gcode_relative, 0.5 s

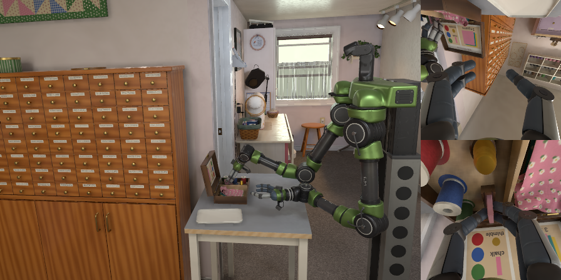R 697 -356 862, 51 4 -86, -3 100 3, 4, tips 0 -11 145, 12 10 146, -12 10 147. L 516 1 941, 94 -35 0, 35 94 0, 53, tips 0 36 145, 12 -35 147, -12 -35 146. Base. Camera 444 1637 1595, 17 -96 -23, -99 -17 -4

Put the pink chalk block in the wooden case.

T1 G91 G1 X-1.9 Y0.0 Z-2.4 A-0.2 B-1.0 C0.0 S0.0
T2 G91 G1 X0.0 Y0.0 Z0.0 A0.0 B0.0 C0.0 S54.2
